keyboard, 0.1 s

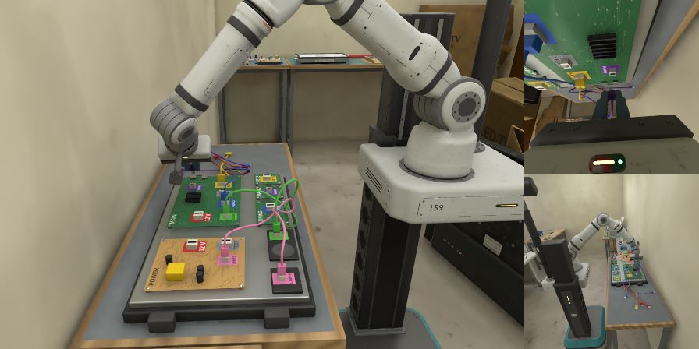R -174 361 864, -2 71 71, -100 1 -4, 13. Base. Camera 468, 0 41 91, 100 1 0

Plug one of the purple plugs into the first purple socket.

> a1 f3 s1 x13
